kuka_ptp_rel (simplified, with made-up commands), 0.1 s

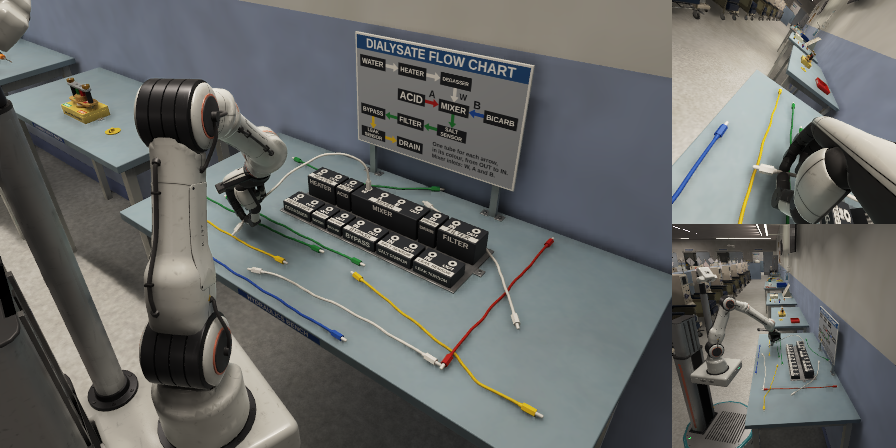R joints -46 17 113 42 36 -97, 386 482 38, 6 0 -100, -3 100 0, 0, tips 25 55 155, 27 75 157, 9 62 103, -14 57 92, -30 56 83. Torso joints 455. Base. Camera -53 -631 836, 44 69 -57, 82 -57 -5

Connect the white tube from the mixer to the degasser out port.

PTP_REL {A1 0.00, A2 -0.69, A3 -0.37, A4 -1.47, A5 0.81, A6 1.26}
SET_middle({middle_x 0.0, middle_y 0.4, middle_z -1.4})
SET_ring({ring_x 0.0, ring_y -0.2, ring_z -1.9})
SET_little({little_x 0.4, little_y 0.5, little_z -1.8})
